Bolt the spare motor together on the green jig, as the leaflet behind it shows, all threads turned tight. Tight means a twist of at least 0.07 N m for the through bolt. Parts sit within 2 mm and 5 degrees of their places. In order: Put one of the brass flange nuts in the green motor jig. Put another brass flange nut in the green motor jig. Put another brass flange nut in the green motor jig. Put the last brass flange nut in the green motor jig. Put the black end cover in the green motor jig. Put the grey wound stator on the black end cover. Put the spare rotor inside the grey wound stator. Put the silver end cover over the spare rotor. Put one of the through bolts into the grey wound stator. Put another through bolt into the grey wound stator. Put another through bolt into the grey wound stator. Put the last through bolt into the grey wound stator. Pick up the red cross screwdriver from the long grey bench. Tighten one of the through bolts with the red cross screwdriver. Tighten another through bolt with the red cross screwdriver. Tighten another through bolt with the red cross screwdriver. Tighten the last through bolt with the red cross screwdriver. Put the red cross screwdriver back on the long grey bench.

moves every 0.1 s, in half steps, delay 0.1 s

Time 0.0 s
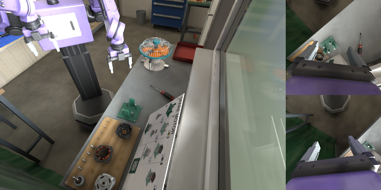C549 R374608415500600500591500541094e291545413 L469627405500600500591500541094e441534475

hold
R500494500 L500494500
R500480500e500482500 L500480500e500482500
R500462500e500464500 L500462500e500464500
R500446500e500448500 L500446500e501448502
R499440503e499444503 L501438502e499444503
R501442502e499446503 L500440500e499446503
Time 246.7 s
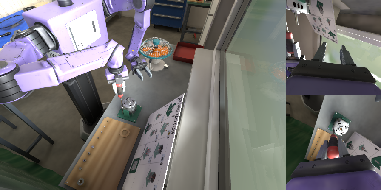C549 R470633371500600500594500535030e409564315 L505643406544506410590501544047e499558452

R501498502500454500500
R501498502500454500500
R500496500500458500500
R501490502500444500500e502512499
R501480502500414500500e499516496
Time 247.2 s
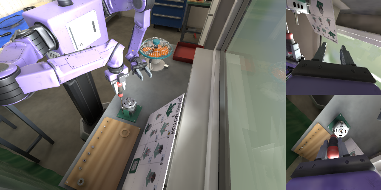C549 R471632371500600500576500565030e409566315 L505643406544506410590501544047e499558452

R501474502500384500500e501520497
R501470502500368500500e501520497
R499470503500362500500e504520500
R501468502500360500500e501518497
R503468501500360500500e504520499
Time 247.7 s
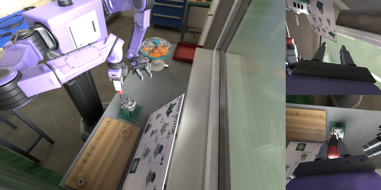C549 R471627371500600500498500600030e409570314 L505643406544506410590501544047e499558452

R504468500500362500500e506520500
R510474498500362500500e511524502
R518482495500362500500e517530504
R525490493500362500500e519534506
R527496492500362500500e520540507
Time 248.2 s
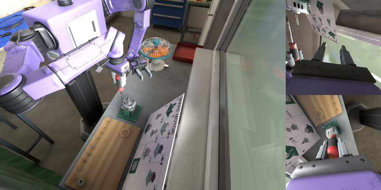C549 R473621371500600500412500548030e411575315 L505643406544506410590501544047e499558452

R528498489499360498500e518542508
R527500488499360498500e519544510
R527500488499360498500e519544512
R527502488500362500500e520548514
R526502490500362500500e518548514
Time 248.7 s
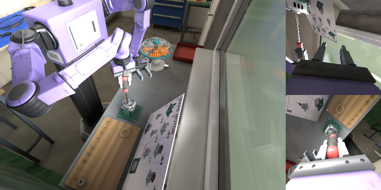C549 R479621369500600500415500447030e415584317 L505643406544506410590501544047e499558452

R525508488500362500500e514548514
R520516490500362500500e512542515
R514524492500362500500e503530507
R507528495500360500500e497522503
R503530497502360499500e494520502
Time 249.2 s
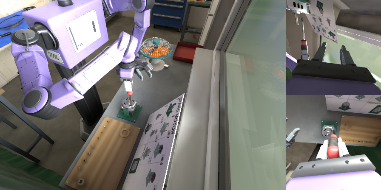C549 R484624366500600500503500400030e419593320 L505643406544506410590501544047e499558452

R501530497502360499500e493530505
R501528497502362499500e494530507
R500522500500386500500e496526506
R500512500500432500500
hold
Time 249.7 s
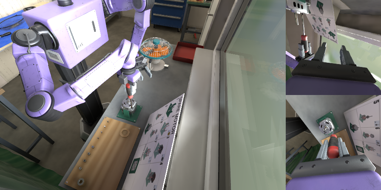C549 R484630366500600500584500446030e418599321 L505643406544506410590501544047e499558452

R500500500500494500500
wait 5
R501500502
R501504502
R501508502500498500500
R500510500
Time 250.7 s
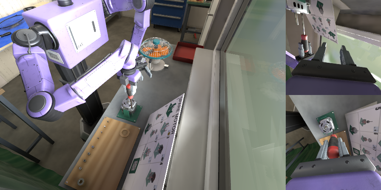C549 R484630366500600500588500452030e418600321 L505643406544506410590501544047e499558452

R500510500
R500508500
hold
hold
R498502501500548500500
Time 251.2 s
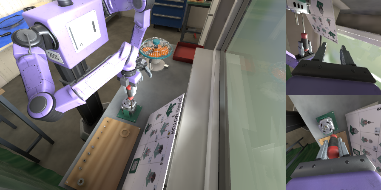C549 R484632366500600500588500452030e417601322 L505643406544506410590501544047e499558452

R498502501500598500500e496474489
R498502501500634500500
R498502501500642500500e495464487
R499502503500642500500
R499502503500642500500e499466492
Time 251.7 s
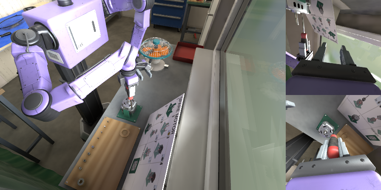C549 R484632366500600500540500408030e417595319 L505643406544506410590501544047e499558452

R499502503500644500500
R501502502500644500500e500464494
R501502502500644500500
R503502501500644500500e500466496
R503502501500644500500
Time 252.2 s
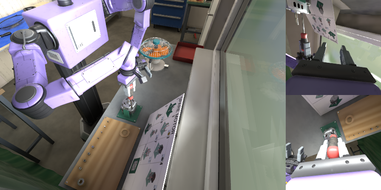C549 R484632367500600500438500422030e416587317 L505643406544506410590501544047e499558452

R503502501500644500500e504470500
R503502501500642500500
R504502500500642500500e504470500
R504502499500644500500
R504502499500644500500e500470500
